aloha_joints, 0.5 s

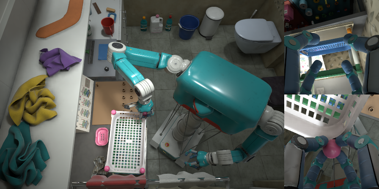R joints 71 82 -41 133 -72 91 63, 333 -256 397, 15 16 -98, -98 -13 -17, 20, tips 0 -16 122, 17 0 121, 0 17 122, -16 0 122. L joints 11 13 -25 135 -149 97 115, 352 80 200, 37 -53 -76, 46 82 -34, 50, tips 0 32 123, 32 0 123, 0 -32 123, -32 0 123. Torso joints 600. Base. Camera 601 -95 1316, -35 -24 -91, -59 81 1
[0.197, 0.224, -0.439, 2.352, -2.607, 1.687, 2.005, 0.40, 0.000, 0.032, 0.123, 0.032, 0.000, 0.123, 0.000, -0.032, 0.123, -0.032, 0.000, 0.123, 1.244, 1.426, -0.720, 2.330, -1.261, 1.580, 1.102, 0.16, 0.000, -0.016, 0.122, 0.017, 0.000, 0.121, 0.000, 0.017, 0.122, -0.016, 0.000, 0.122, 0.600, 0.000, 0.000, 0.000]

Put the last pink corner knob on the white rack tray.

[0.199, 0.223, -0.438, 2.352, -2.606, 1.689, 2.006, 0.40, 0.000, 0.032, 0.123, 0.032, 0.000, 0.123, 0.000, -0.032, 0.123, -0.032, 0.000, 0.123, 1.251, 1.422, -0.720, 2.323, -1.248, 1.591, 1.100, 0.04, 0.000, -0.007, 0.118, 0.004, 0.000, 0.116, 0.000, 0.004, 0.116, -0.002, 0.000, 0.115, 0.600, 0.000, 0.000, 0.000]
